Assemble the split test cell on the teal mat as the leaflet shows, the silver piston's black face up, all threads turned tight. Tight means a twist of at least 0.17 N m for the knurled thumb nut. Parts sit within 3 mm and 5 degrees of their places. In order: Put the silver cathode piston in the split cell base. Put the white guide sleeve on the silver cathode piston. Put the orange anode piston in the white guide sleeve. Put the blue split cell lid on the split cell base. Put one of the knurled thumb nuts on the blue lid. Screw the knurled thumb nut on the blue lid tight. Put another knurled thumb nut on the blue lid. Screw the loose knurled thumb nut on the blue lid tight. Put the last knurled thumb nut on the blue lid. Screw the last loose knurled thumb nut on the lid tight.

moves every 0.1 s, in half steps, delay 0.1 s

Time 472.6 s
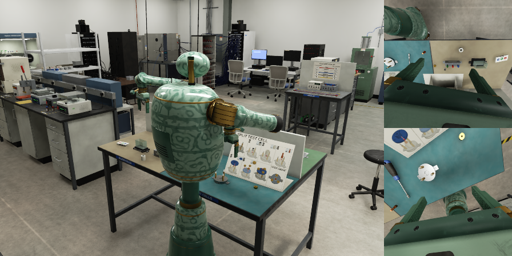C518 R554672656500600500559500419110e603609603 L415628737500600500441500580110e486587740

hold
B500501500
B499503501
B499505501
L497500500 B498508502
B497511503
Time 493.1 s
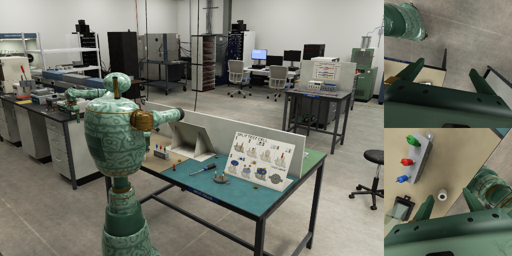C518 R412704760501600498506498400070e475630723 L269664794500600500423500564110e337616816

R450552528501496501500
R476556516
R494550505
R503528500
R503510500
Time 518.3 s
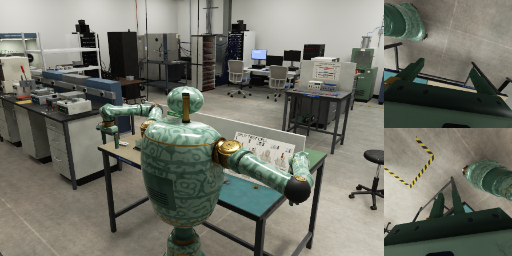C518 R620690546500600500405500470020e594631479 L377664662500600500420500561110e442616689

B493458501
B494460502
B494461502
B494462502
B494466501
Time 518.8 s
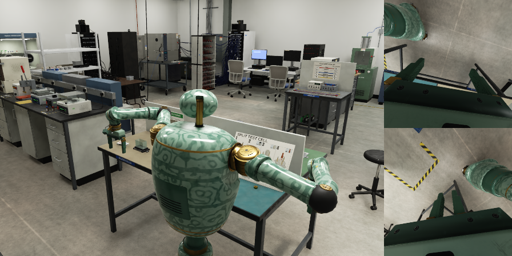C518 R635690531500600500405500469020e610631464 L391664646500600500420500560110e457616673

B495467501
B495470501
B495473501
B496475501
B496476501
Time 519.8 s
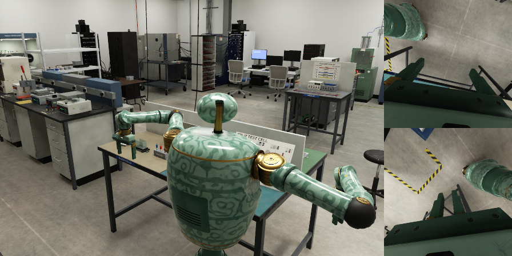C518 R654690512500600500405500468020e629631445 L409664626500600501420500560110e475616653

B499493501
B499496500
B500498501
B500497504
B500493509
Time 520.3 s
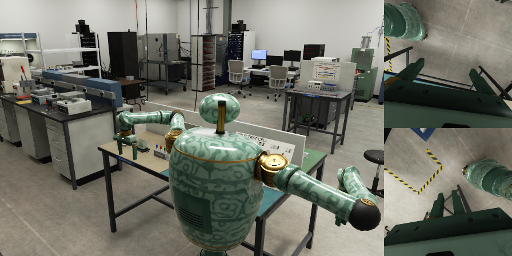C518 R656689511500600500405500468020e631631443 L410664624500600500420500559110e477616650

B501488514
B501482520
B501477527
B502473532
B502470537
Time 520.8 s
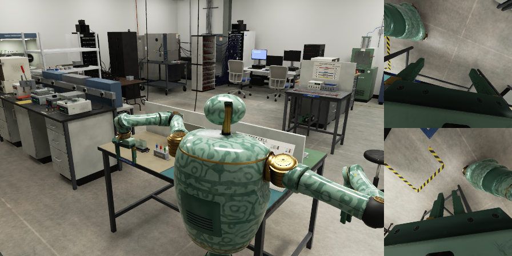C518 R664690516500600500408500461020e643631445 L411664611500600500416500554110e476616643

B502466542
B503461547
B504457551
B504453555
B504452557
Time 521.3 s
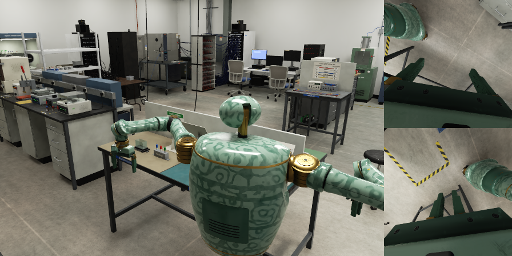C518 R681689529500600500415500447020e671631455 L417664581500600501408500539110e475616624

B504449561
B505447565
B505446565
B505443568
B506442568
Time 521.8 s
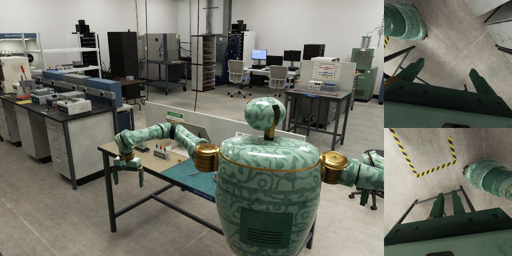C518 R701689551500600500430500429020e707631477 L432664542500600501401500517110e479616598

B506441570
B505443568
B505443569
B506444568
B505446565
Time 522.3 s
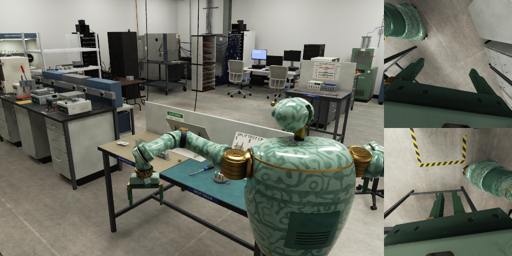C518 R717690580500600500450500414020e742631510 L459664504500600501400500492110e490616570

B505446564
B505448562
B504452558
B504454555
B504457551
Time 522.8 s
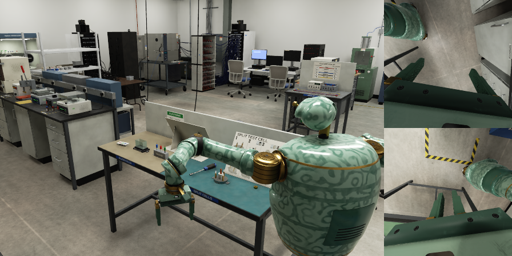C518 R725690609500600500470500405020e764631546 L490664477500600501405500470110e506616548

B503461547
B502464543
B502468537
B502473531
B501478527
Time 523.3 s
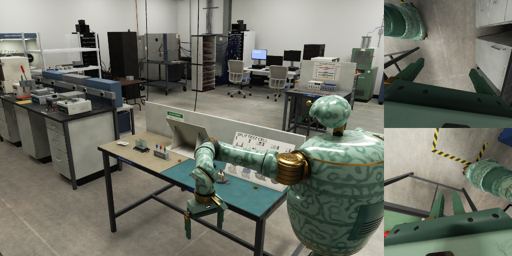C518 R726690630500600500485500401020e776631576 L515664463500600501411500455110e520616535

B501483522
B501487515
B500492509
B500496504
B504492503
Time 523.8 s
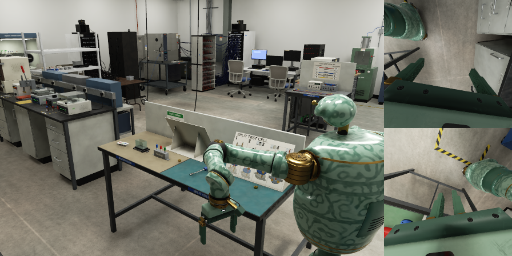C518 R726690638500600500492500400020e779631589 L525664458500600500413500450110e527616530

B509482505
B515470509
B520460511
B525451514
B528445516
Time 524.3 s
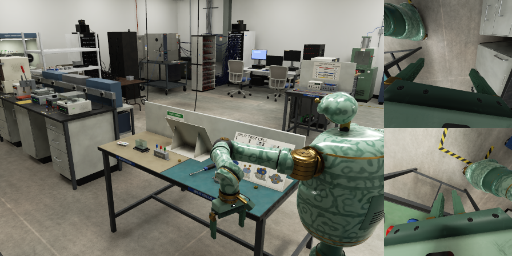C518 R731690653500600500494500400020e784631602 L535664467500600501415500447110e534616537

B529443517
B528444516
B526448515
B524453513
B519463510
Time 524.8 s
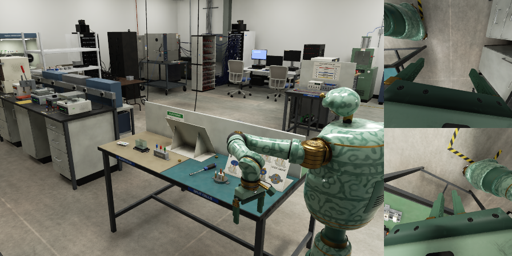C518 R741690684500600500500500400020e797631637 L556664488500600500418500443110e551616557

B513474507
B507486504
hold
hold
hold
